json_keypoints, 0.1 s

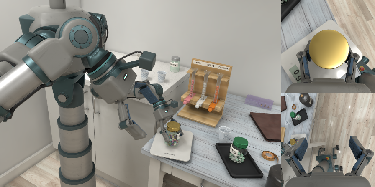R 350 -368 421, 62 15 -77, -13 -95 -29, 96. L 418 82 69, 50 -50 -70, -71 -70 -1, 64. Base. Camera 395 -822 698, -13 89 -43, 99 16 4
{"right": {"points": [275.8, -385.9, 513.2, 357.9, -313.2, 437.5, 343.0, -423.3, 404.4]}, "left": {"points": [357.7, 142.2, 153.7, 388.3, 52.4, 69.0, 448.3, 111.5, 69.9]}, "base": [0.0, 0.0, 0.000]}

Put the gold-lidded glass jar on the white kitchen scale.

{"right": {"points": [275.8, -386.1, 513.2, 357.9, -313.4, 437.4, 343.1, -423.7, 404.4]}, "left": {"points": [358.3, 142.4, 152.4, 392.3, 56.1, 67.7, 445.4, 108.3, 68.5]}, "base": [0.0, -0.1, 0.000]}
